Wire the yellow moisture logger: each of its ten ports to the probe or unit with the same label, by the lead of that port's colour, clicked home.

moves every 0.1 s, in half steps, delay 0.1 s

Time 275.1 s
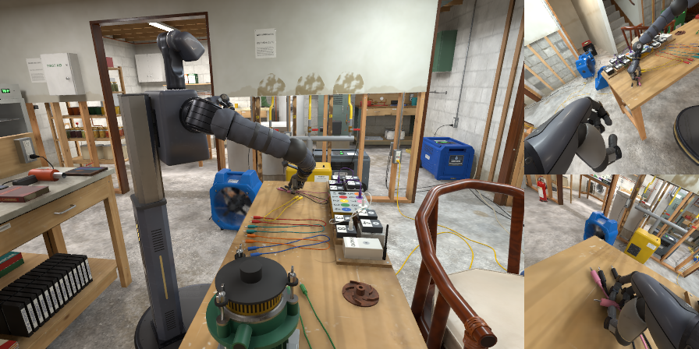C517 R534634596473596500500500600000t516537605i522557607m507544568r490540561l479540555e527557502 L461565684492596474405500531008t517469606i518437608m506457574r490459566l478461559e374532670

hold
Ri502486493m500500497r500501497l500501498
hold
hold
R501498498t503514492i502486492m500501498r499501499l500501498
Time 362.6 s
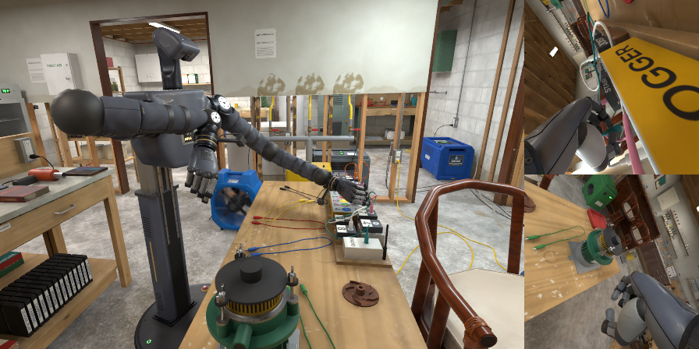C517 R459570422468594489534500406007t518531607i518564608m507543574r490540566l479539560e410510395 L601610506595526484516504599001t518465606i519444608m506455563r490457556l478458551e508579595

L492500506
L492498506
L494500505
hold
hold
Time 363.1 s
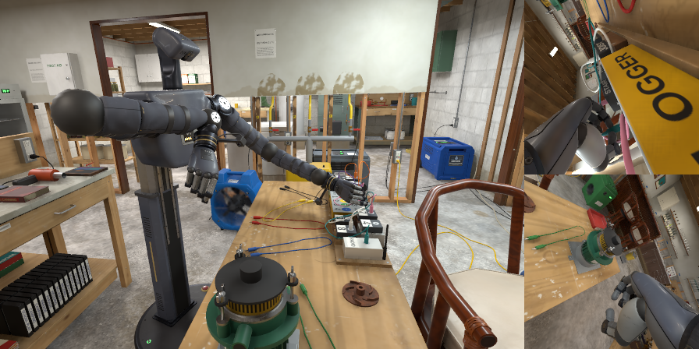C517 R459570422468594488534500406007t518531607i518564608m507543574r490540566l479539560e410510395 L600610507595526484516504599001t518465606i519444608m506455563r490457556l478458551e507579597

L500498500
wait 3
L500502500
L501504498502500501500
L500506500
L500506500
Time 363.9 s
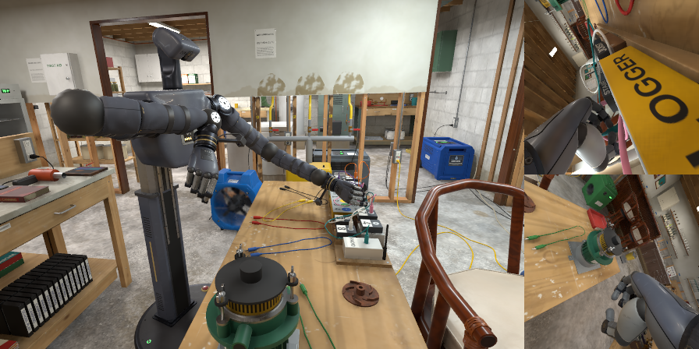C517 R459570422468594488534500406007t518531607i518564608m507543574r490540566l479539560e410510395 L600610507595526484516503599001t518465606i519444608m506455563r490457556l478458551e507579597

L498512499
L500510500
L499506502
L499506502t501491496i502509495
Lt501489495i502511494
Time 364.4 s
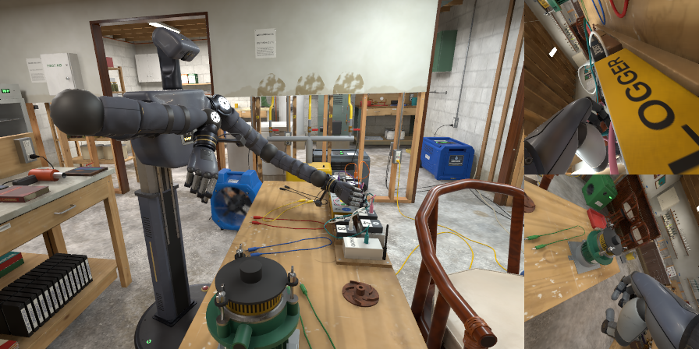C517 R459570422468594488534500406007t518531607i518564608m507543574r490540566l479539560e410510395 L599612507595526484516503599000t517465606i519444608m506455563r490457556l478458551e506580596

Lt502488494i502512493
Lt503484491i503516490
L501508502t504477484i505522483m500500501l500501501
L503512503t505474482i505525480
L501520504t505474481
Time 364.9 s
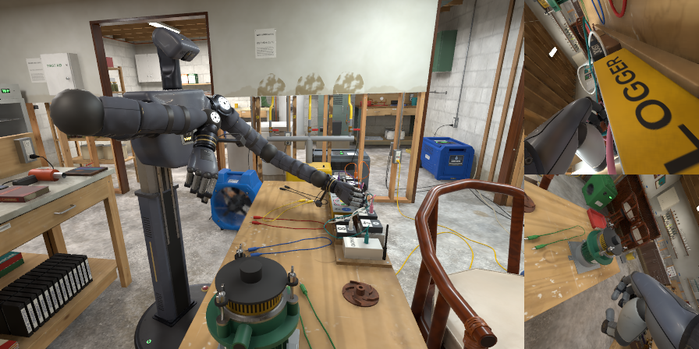C517 R459570422468594489534500406007t518531607i518564608m507543574r490540566l479539560e410510395 L600612507595526484516503599000t517464606i519444608m506455563r490457556l478458551e506580596

L500528506l501500500
L500532508t505474481i506525480m500500499
L500538508
L500540508
L500534508
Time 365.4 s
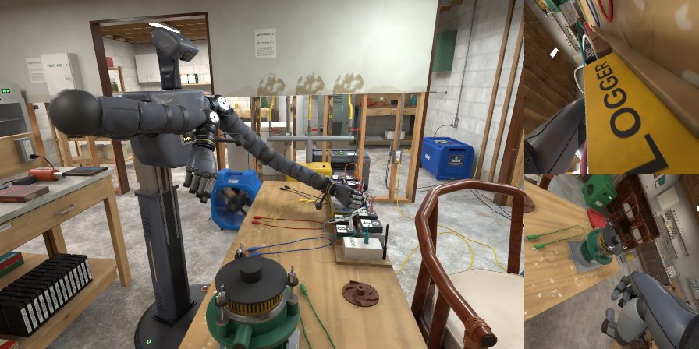C517 R459570422468594489534500406007t518531607i518564608m507543574r490540566l479539560e410510395 L600615508595525483516504599000t515463605i518444608m506455563r490457556l478459551e504583593

hold
L500530506
L501516504
L502502501
L502500501
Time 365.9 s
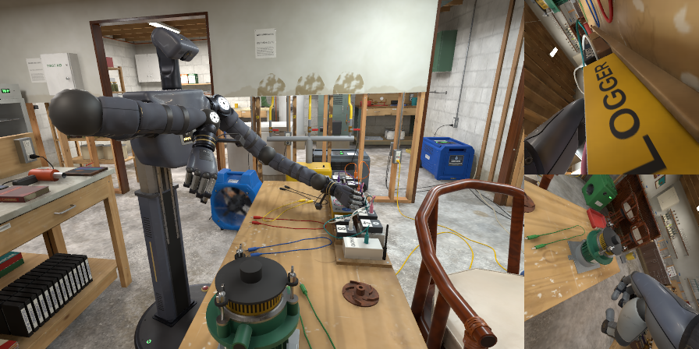C517 R459570422468594489534500406007t518531607i518564608m507543574r490540566l479539560e410510395 L600615508595526484516504599000t515463606i518444608m506455562r490457556l478459551e504583594

hold
hold
hold
L502500501
L500498500t504480488i504519486m500500503r500501502l500500501
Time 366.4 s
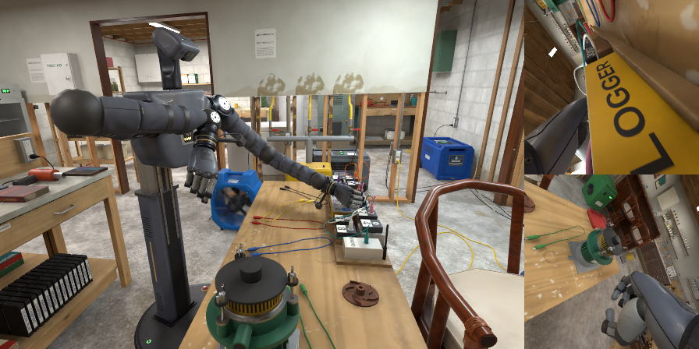C517 R459570422468594489534500406007t518531607i518564608m507543574r490540566l479539560e410510395 L600615508595526484516503599000t516463606i519444608m506455562r490457556l478459551e505582595

L498494501t502494496i501505495m500501506r500501504l501503503
L491484502t501505501i499495499m500503509r500502508l501503506
L478460504t502507502i499493499m500501508l501502506
L464432502499498502500t501507502i499493499l500500505
L448420501501490511500t500504500i499496500m500499503r500500502
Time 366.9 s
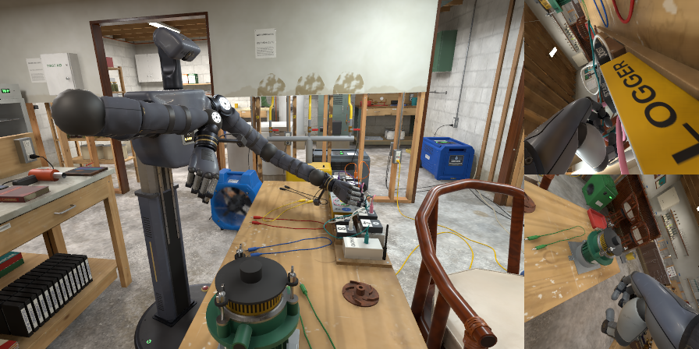C517 R460570422468594489534500406007t518531607i518564608m507543574r490540566l479539560e410510395 L597609508595526484515503599005t518468607i518438607m506458572r490460564l479462558e506580599

L433412495501480519500t500500499i500499500r500500502
L420410489502470528500i500501501
L409408482502462536500
L404406479499458539500i500501500
L404408479495458538500e533494422
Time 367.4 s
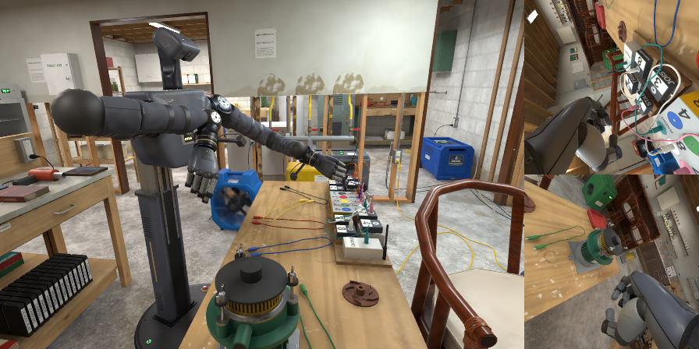C517 R459570422468594488534500406007t518531607i518564608m507543574r490540566l479539560e410510395 L572583506585552511485503599008t518469606i518436608m506457574r490460566l478461560e515567602

L407422477493458540500
L409440478491456539500
L409464476487456538500
L412480474483458537500
L426490476483464530500
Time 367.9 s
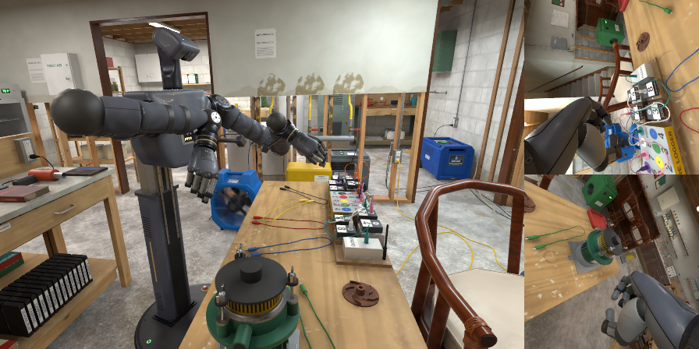C517 R459570422468594488534500406007t518531607i518564608m507543574r490540566l479539560e410510395 L548570501556577530451501587007t518469606i518437608m506457574r490460566l478461560e519568581

L441496481485470523500e489512437
L447498481486474519500e522464469
L447496481484474518500e554408495
L446498484482472520500e554392499
L457500490485478516500e532424497
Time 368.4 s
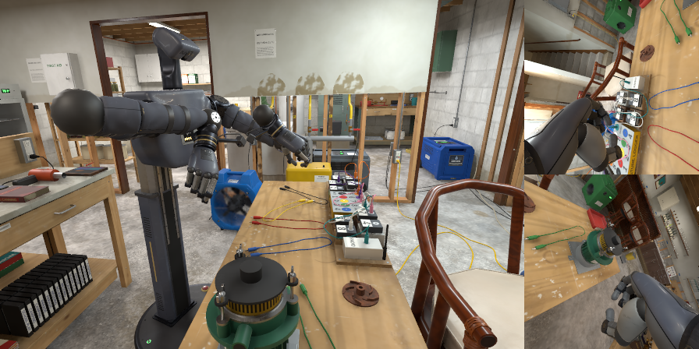C517 R459570422468594488534500406007t518531607i518564608m507543574r490540566l479539560e410510395 L529570496527592528427501568007t518469606i518437608m506457574r490460566l478461560e526555568

L475498493493488508500e513464491
L489498495496494505500e506484495
Le502496501
hold
hold
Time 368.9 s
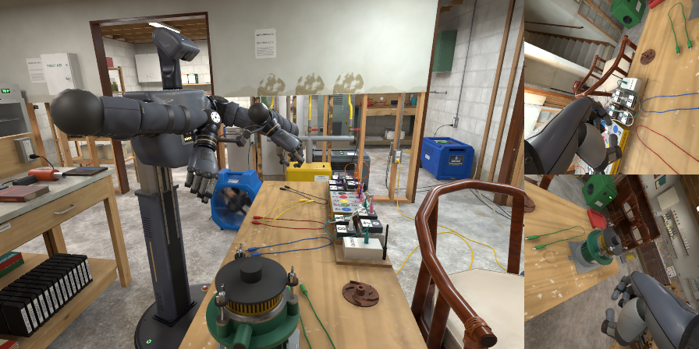C517 R459570422468594489534500406007t518531607i518564608m507543574r490540566l479539560e410510395 L525570495521594526423500563007t518469606i518437608m506457574r490460566l478461560e528550567

L500500500
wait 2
L496506499500502500500t500502500i500498500
L489514495497504503500e502496507
L475530485491510508500e504490514
L464550475486516513500e503496520
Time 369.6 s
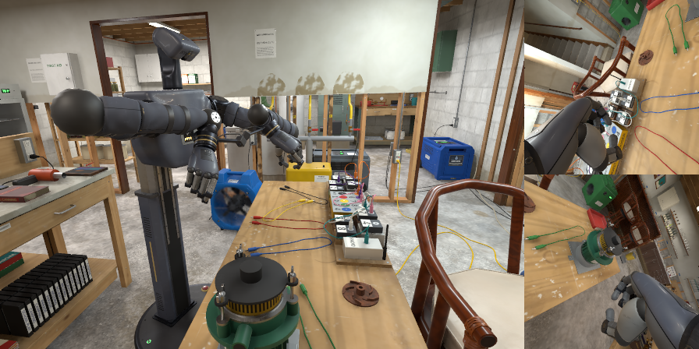C517 R459570422468594489534500406007t518531607i518564608m507543574r490540566l479539560e410510395 L524572493520595524424500565010t518471606i518435608m506457574r490460566l478461560e528549568

L452570465482522518500t500501500e494524521
L441580460479526521500e484548520
L437584457481528524500e472570519
L439584458480528525500
L440586456482528526500
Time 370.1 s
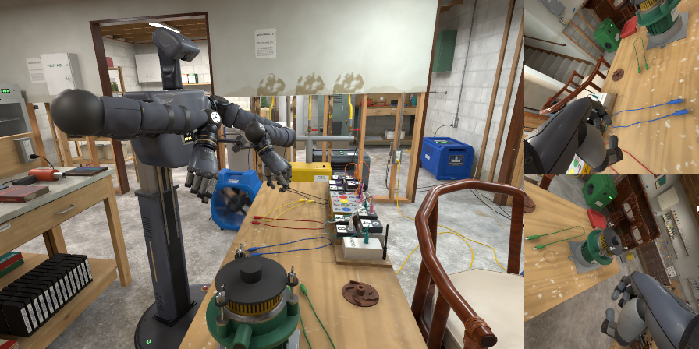C517 R459570422468594489534500406007t518531607i518564608m507543574r490540566l479539560e410510395 L510590483508599507439499580011t518472606i518435608m506457574r490460566l478461560e525559572

L440586456484528527500
L440586456484528527500
L442584456486526525500
L454576464489520522500
L466562474493516517500
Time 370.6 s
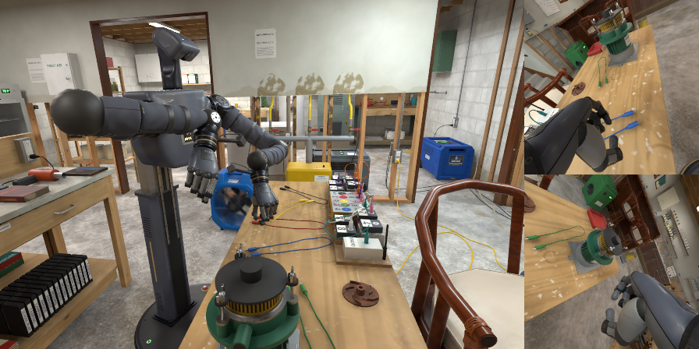C517 R459570422468594488534500406007t518531607i518564608m507543574r490540566l479539560e410510395 L492614470483598494462499593011t518472606i518435608m506457574r490460566l478461560e516573573

L481540486495510509500
L493520494e496504499
L498508499498500501500e500498500
hold
L500500500
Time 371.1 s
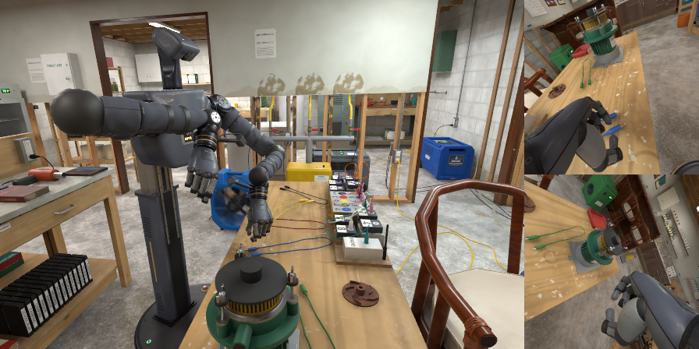C517 R459570422468594488534500406007t518531607i518564608m507543574r490540566l479539560e410510395 L487624466474596492470500595011t518472606i518435608m506457574r490460566l478461560e513577572

hold
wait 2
L502506499
L504512495502498501500
L505518489
L508520486500496500500
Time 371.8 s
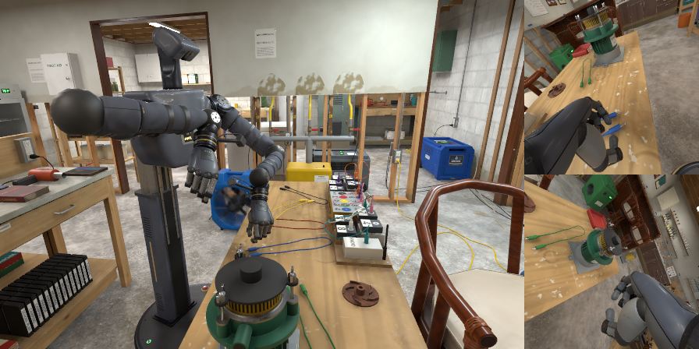C517 R459570422468594488534500406007t518531607i518564608m507543574r490540566l479539560e410510395 L488625466474596492469500595011t518472606i518435608m506457574r490460566l478461560e513577572

L507522490
L506524493500498500500
L502522499
L499516502
L497512512
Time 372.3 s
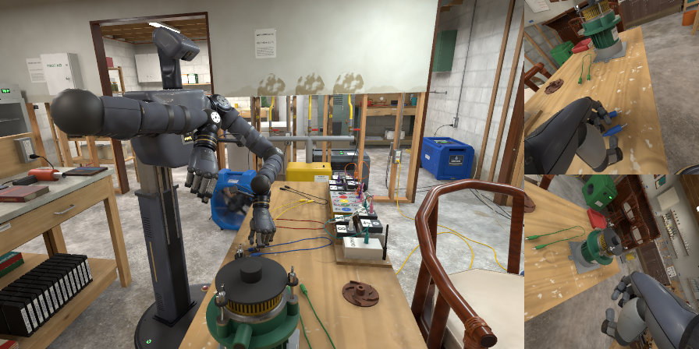C517 R459570422468594488534500406007t518531607i518564608m507543574r490540566l479539560e410510395 L489631463474596491467499594011t518472606i518435608m506457574r490460566l478461560e511579570

L494512519
L496512515
L498508506
hold
hold
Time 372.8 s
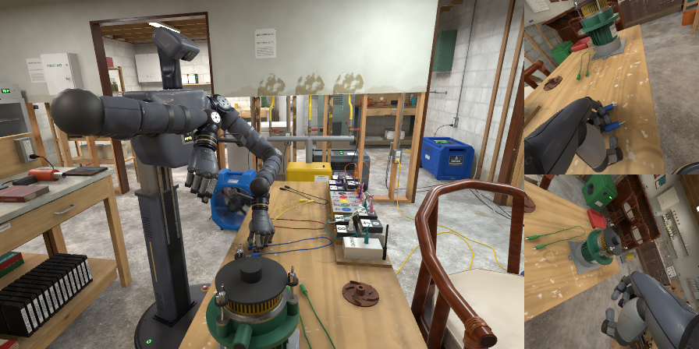C517 R459570422468594488534500406007t518531607i518564608m507543574r490540566l479539560e410510395 L488634466474596491467500594011t518472606i518435608m506457574r490460566l478461560e510580573

Lt500495500i500505500
hold
hold
Li501505500
hold
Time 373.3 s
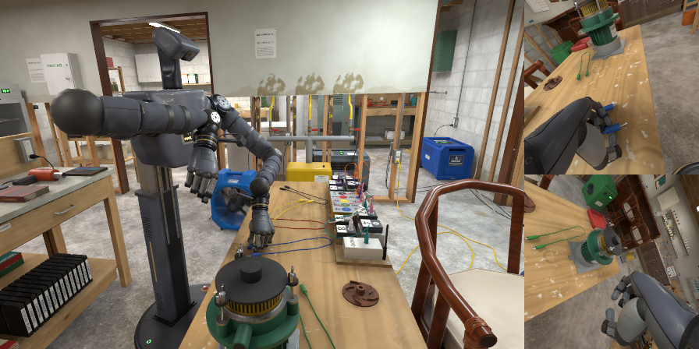C517 R459570422468594488534500406007t518531607i518564608m507543574r490540566l479539560e410510395 L488634466474596491467500594005t518468606i518439607m506457574r490460566l478461560e510580573

Lt500498500i501505500
Lt500501500i499500500
Lt500496498i500504498m500500499r500500499l501500499
Lt501490495i502509495m500500497r500500497l501500497
L500502500t502486493i503513492
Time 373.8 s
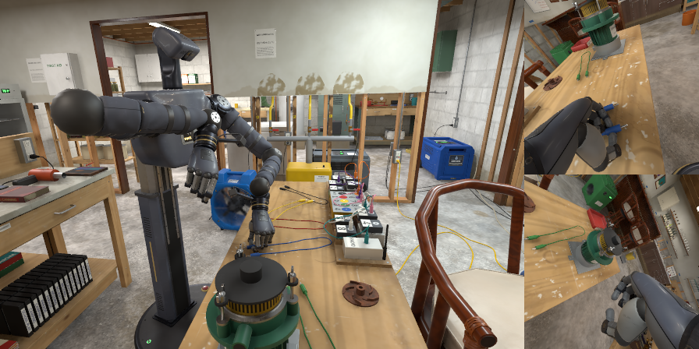C517 R459570422468594489534500406007t518531607i518564608m507543574r490540566l479539560e410510395 L488634466474596491467500594002t518467606i518442607m506457574r490460566l478461559e510580573

Lm500500497r500500497
Lt501490495i502510495m500500497r500500497l501499497
Lt500495498i501506498m500500497
Lt500494498m500500497r500500497
Lm500500497r500499497l500500498
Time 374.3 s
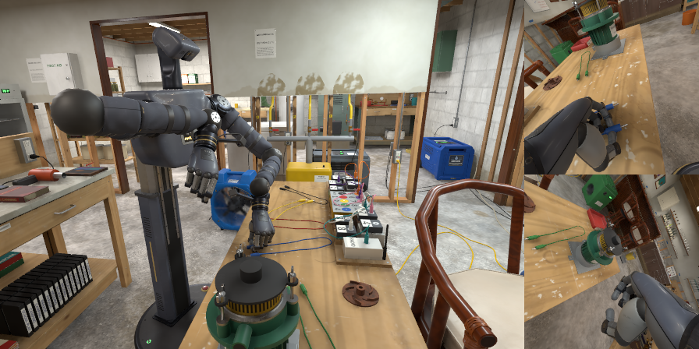C517 R459570422468594488534500406007t518531607i518564608m507543574r490540566l479539560e410510395 L488634466474596491467500594000t518465605i521444607m506457569r490460561l479460555e510580572

L500500500t501491496i501509496m500500497l500500498
L502494501t501489495i502510495m500500497r500499497l500500498
L506480502501500498500t501490495l500499498
L516458501502500494500t501494497i501506497m500499498r500499498
L535440500504500485500
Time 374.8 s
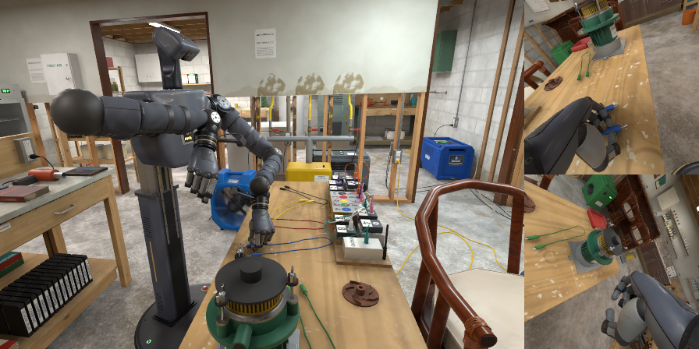C517 R459570422468594489534500406007t518531607i518564608m507543574r490540566l479539560e410510395 L489632466474596492467500594000t518465606i520444607m506457564r490459557l479460552e510580572

L562424501510502474500m500499499r500499499l500499499
L584416504512504464500t501492496i501507496m500499499r500499499e549434481
L599414504515504456500t501491495i501509495l500499500e548426478
L605416503515504454500t501492496i501507496e541428481
L606416501513504454500t501493497e534430483
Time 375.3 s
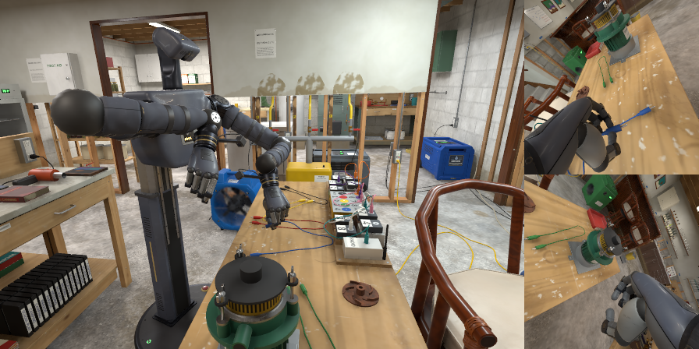C517 R459570422468594488534500406007t518531607i518564608m507543574r490540566l479539560e410510395 L512609468506600502469500595001t518465606i519444607m506455563r490457556l478458551e523562568

L606416501514504452500t501494497i501506497
L608418502514504452500
L608426502512504451500
L608438500512504451500t500493497
L608456500512504451500t501492496i502508495e510462493
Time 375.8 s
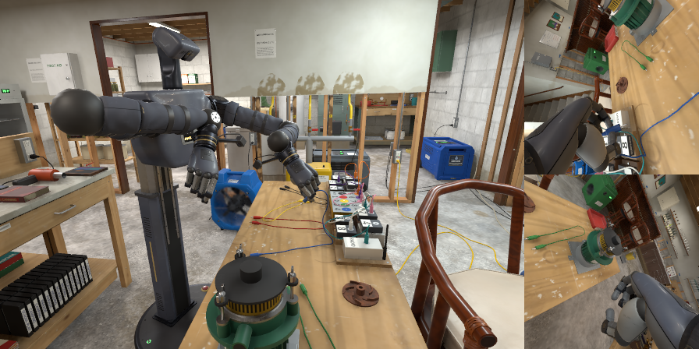C517 R459570422468594488534500406007t518531607i518564608m507543574r490540566l479539560e410510395 L540589469546588512473501596001t518465606i519444608m506455563r490457556l478458551e528548565

L607476498510504451500t501490495i502509494e506474493
L609494498510504451500t501488494i502511493e501492496
L609508498509504453500t501487493i502512493e498504493
L607524498508506452500t502486492i502513492e494520486
L603542496508506452500e489530480
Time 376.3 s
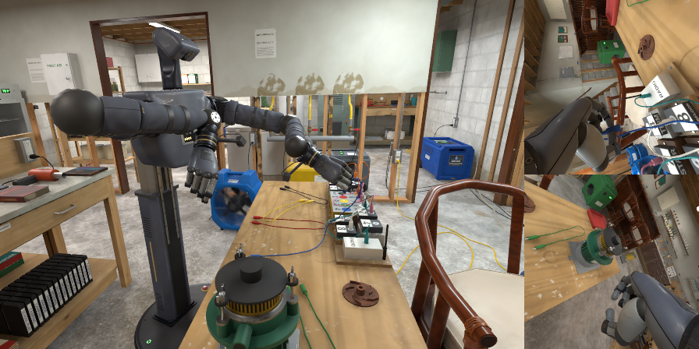C517 R459570422468594488534500406007t518531607i518564608m507543574r490540566l479539560e410510395 L572582469580557519476502597000t518465606i520444607m506455563r490457556l478458551e530543563

L588556496507506460500
L566562496504504470500
L540554497502504480500
L515536498
L502518501t501488493i502512493
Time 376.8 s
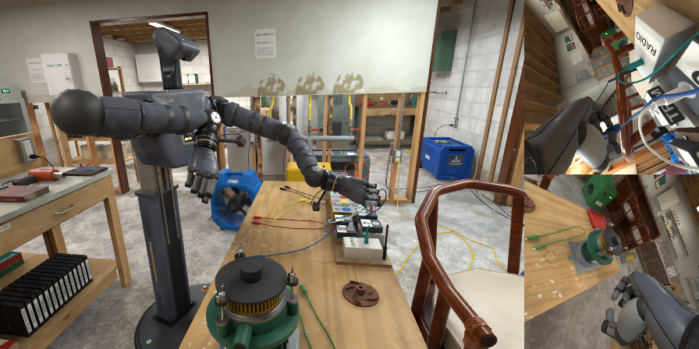C517 R459570422468594488534500406007t518531607i518564608m507543574r490540566l479539560e410510395 L595593468595526518481502598000t519465605i519444607m506455563r490457556l478458551e526552556

Lt500492496i501508496r499499500
L498504499500500500500t500495498i500505498
Li499506497
Li501506497
hold
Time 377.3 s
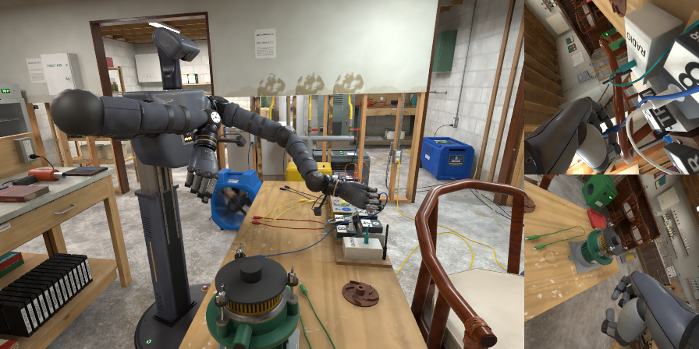C517 R459570422468594489534500406007t518531607i518564608m507543574r490540566l479539560e410510395 L595596468595525517481503598001t518465606i519444608m506455563r490457556l478458551e525553555

hold
hold
L501506502
L500514506498500499500
L501526511
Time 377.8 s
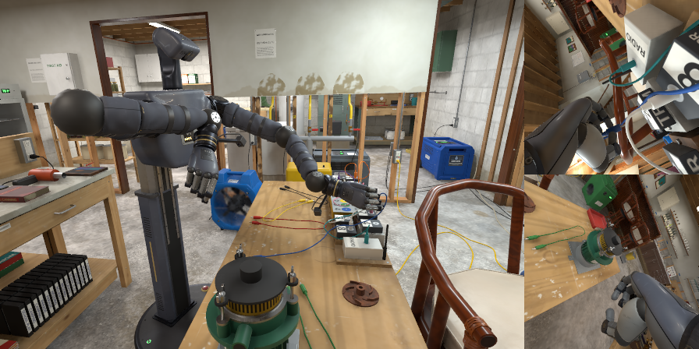C517 R459570422468594489534500406007t518531607i518564608m507543574r490540566l479539560e410510395 L595596468595525517481503598001t518465606i519444608m506455563r489457556l478458551e525554555

L502534513498498499500
L502528509
L499518504498500499500
L499514502
L499512502t500493497i501507497
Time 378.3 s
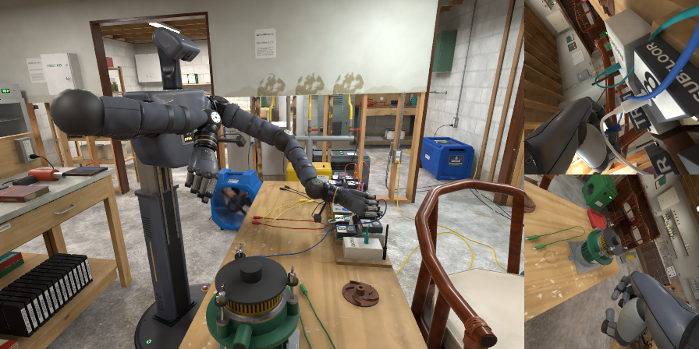C517 R459570422468594489534500406007t518531607i518564608m507543574r490540566l479539560e410510395 L595603470595525518480505598001t518465606i519444608m506455563r489457556l478458551e523558556

L500506500
hold
L498500491
L495500482
L491500466
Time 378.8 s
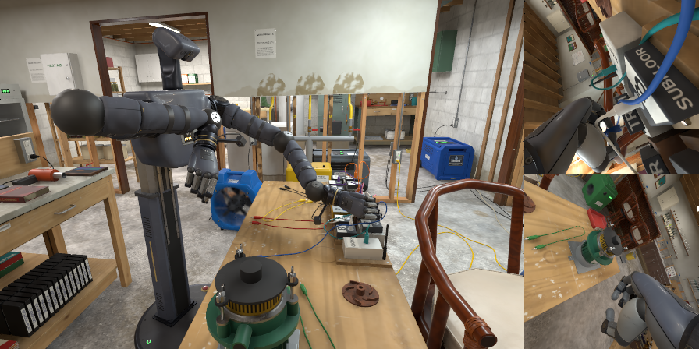C517 R459570422468594488534500406007t518531607i518564608m507543574r490540566l479539560e410510395 L595605470595525518481505598001t517465606i518444608m506455563r489457556l478458551e522559555

L492500456e485498452
L493500460t501492496i502508495
L495498476t501492497i501508496
L498490491
L501480502
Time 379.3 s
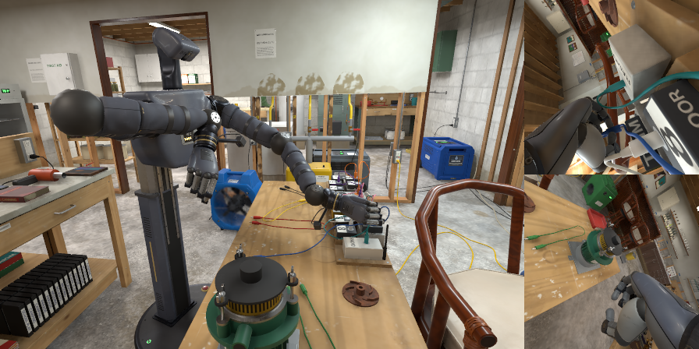C517 R459570422468594489534500406007t518531607i518564608m507543574r490540566l479539560e410510395 L593605461595525518481505598001t517465606i519444608m506455563r489457556l478458551e519559545

L504476516
L504474522
L505476526
L505482526
L504490522
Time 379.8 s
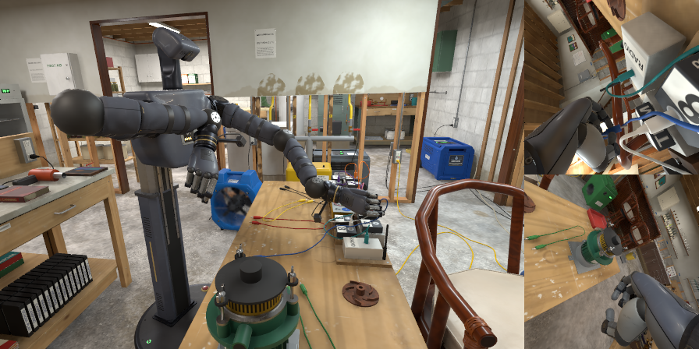C517 R459570422468594489534500406007t518531607i518564608m507543574r490540566l479539560e410510395 L594599465595525518481505598001t517465606i518444608m506455563r489457556l478458551e523556551

L502496513
hold
L499500502
hold
hold
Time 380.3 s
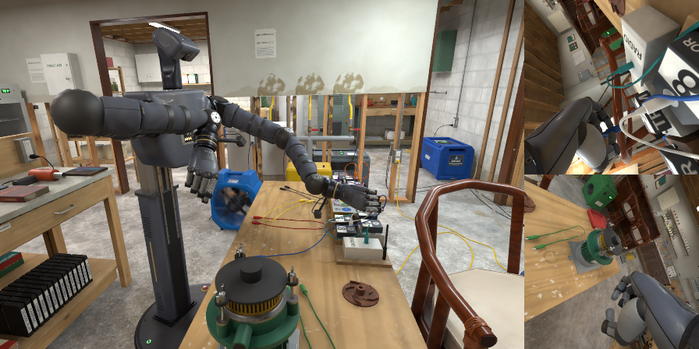C517 R459570422468594489534500406007t518531607i518564608m507543574r490540566l479539560e410510395 L595598468595525518481505598001t517465606i518444608m506455563r489457556l478458551e524555555

hold
L501506498
L501514498
L499524498
L499532498502500501500
L501528498
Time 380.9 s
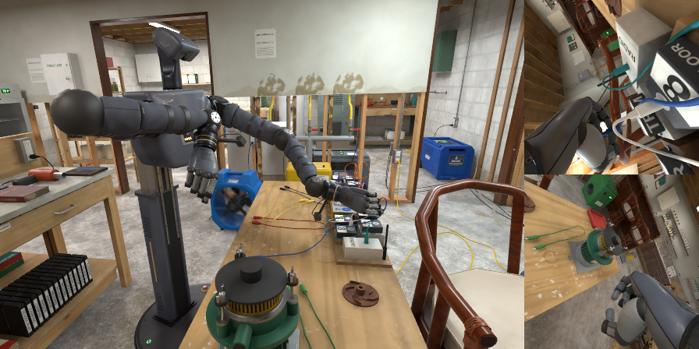C517 R459570422468594489534500406007t518531607i518564608m507543574r490540566l479539560e410510395 L595602468595525518481505598001t517465606i518444608m506455563r489457556l478458551e522558553

L500518500e496502493
L500512500
L500510500
L498512501i502509495
L499512502t502490495i502510494
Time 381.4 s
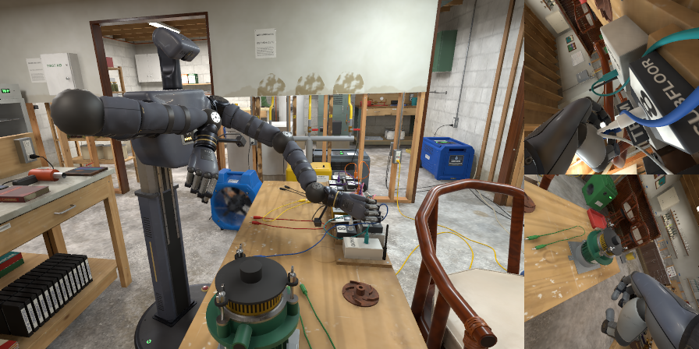C517 R459570422468594488534500406007t518531607i518564608m507543574r490540566l479539560e410510395 L595606467595525518481504598001t517465606i518444608m506455563r489457556l478458551e521559551

Lt502488494i502511493
Lt502487493i502513492
Lt502486492i503514491
L498508499500502500500t503484491i503515490
L498508501
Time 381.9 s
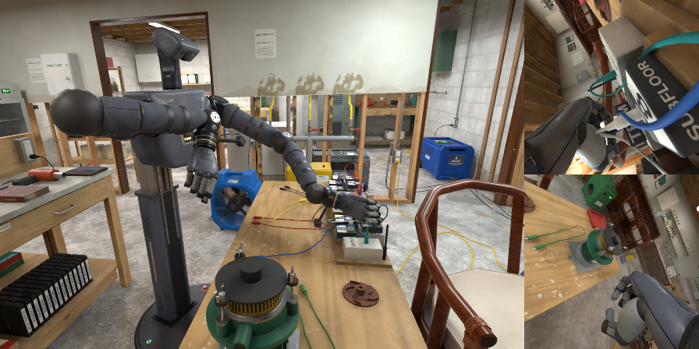C517 R459570422468594488534500406007t518531607i518564608m507543574r490540566l479539560e410510395 L595606467595525518481504598000t517464606i521444608m506455563r489457556l478458551e521559551

L499506502500500500500
Li503515491
hold
L498510501
L497514503
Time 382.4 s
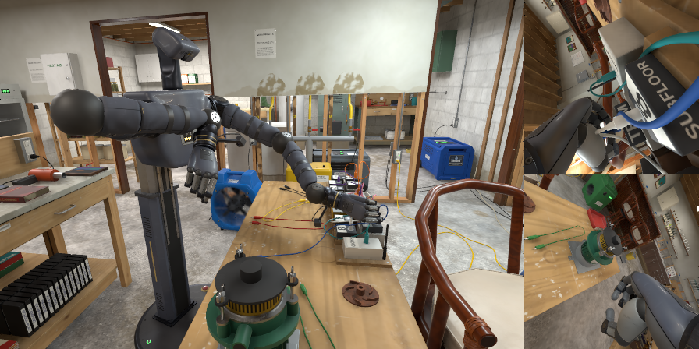C517 R459570422468594488534500406007t518531607i518564608m507543574r490540566l479539560e410510395 L595607467595526517481504598000t516464606i519444608m506455563r489457556l478458551e521559551

hold
L499510502
hold
hold
L499516504
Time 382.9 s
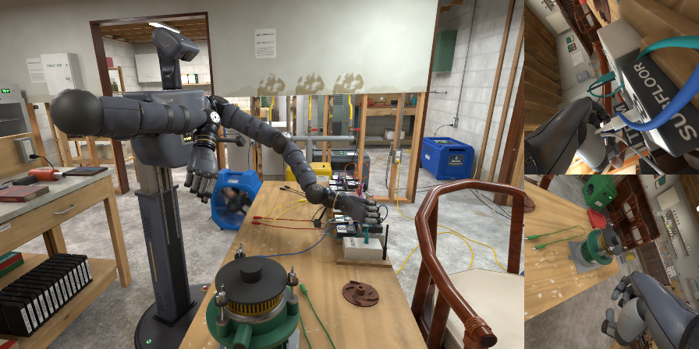C517 R459570422468594488534500406007t518531607i518564608m507543574r490540566l479539560e410510395 L595607468595526517481504598000t516464606i519444608m506455563r489457556l478458551e521560551

L499520504
L499524504
L499526504
hold
hold
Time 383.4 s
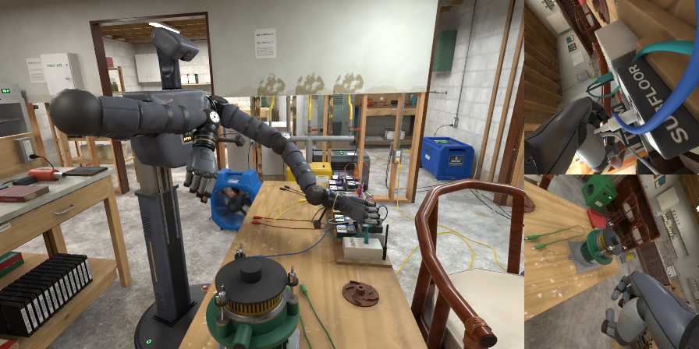C517 R459570422468594488534500406007t518531607i518564608m507543574r490540566l479539560e410510395 L595608468595526517481505598000t515464606i519444608m506455563r489457556l478458551e520560551

L499526504
L498530506
L498530506
L498530506
L499526504
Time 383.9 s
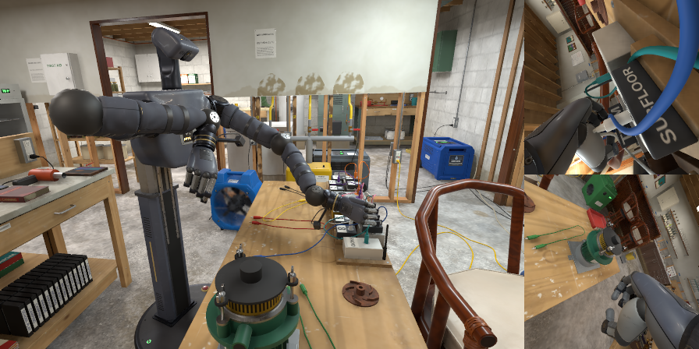C517 R459570422468594488534500406007t518531607i518564608m507543574r490540566l479539560e410510395 L595609468595527517481504598000t515464605i519444608m506455563r489457556l478458551e520561551

hold
hold
hold
L499512502t504487493i502514492m500500501r500500501
L499502502t503494497i501506496m500501505l501502503
L499502502t502502500i499497499m500501509r500501505l501502506
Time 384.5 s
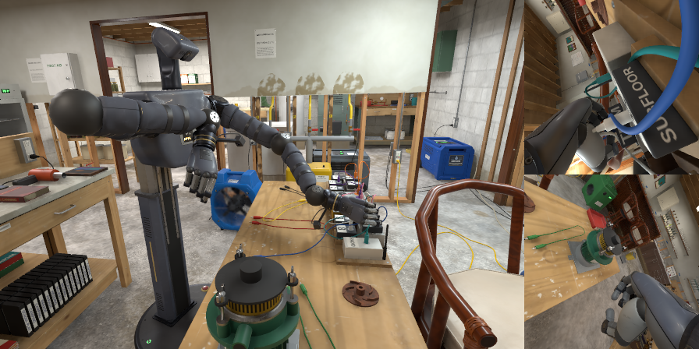C517 R459570422468594488534500406007t518531607i518564608m507543574r490540566l479539560e410510395 L595609468595527517481504598000t516464605i519444608m506455563r489457556l478458551e520561551

L499502502t501504501i498494500m500499508r500502505l501502507
L499490502503500497500t501505501i498494500m500500506
L498478499505500497500t501504501i499495500m500501504r500500502l500501504
L498474499504500499500t501503501i500498500r500500502l500500502
L500474500504502499500i500501500m500500501r500500502
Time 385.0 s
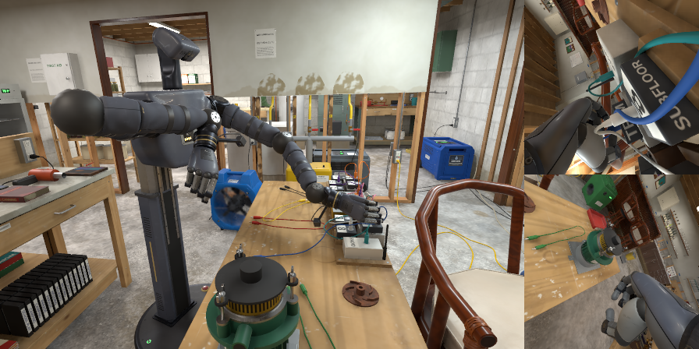C517 R459570422468594488534500406007t518531607i518564608m507543574r490540566l479539560e410510395 L595607468595526517481502598008t517469606i518437608m506456573r490459562l479461558e522559553

L500482500t500499500i500501500r500500502e509482505
Lr500500502
hold
Lr500501501
L499500502
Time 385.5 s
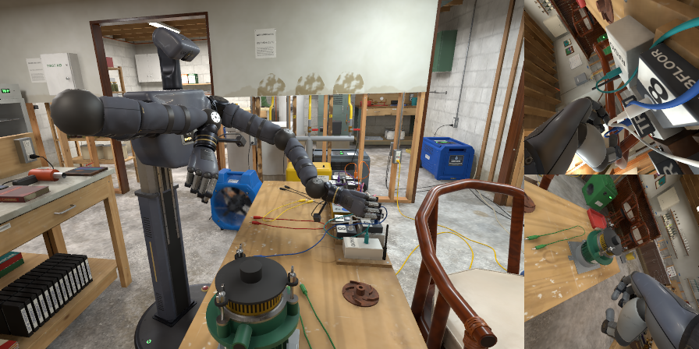C517 R459570422468594489534500406007t518531607i518564608m507543574r490540566l479539560e410510395 L595603468595526517482500598007t518469607i518437608m507456574r490459565l478461560e523556554

Lr500501501
Lt500496500i501505500
hold
Lt500496500i501505500
Li500505500
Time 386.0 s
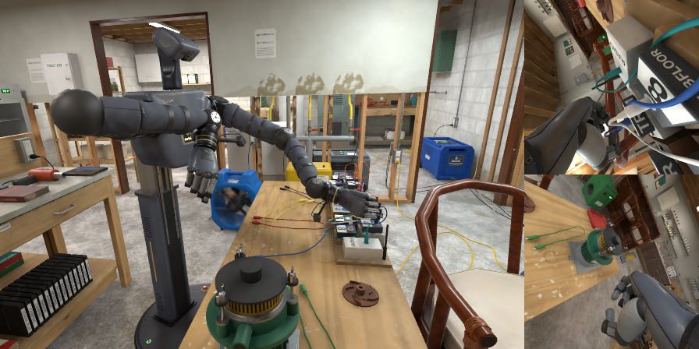C517 R459570422468594489534500406007t518531607i518564608m507543574r490540566l479539560e410510395 L595603468595526517482500598002t518466607i519441608m506456574r490460566l478461560e523556554

Lt500498500i500505500
Li500505500
Lt500498500i500502500
Lt500497500i500499500
Lt500496500
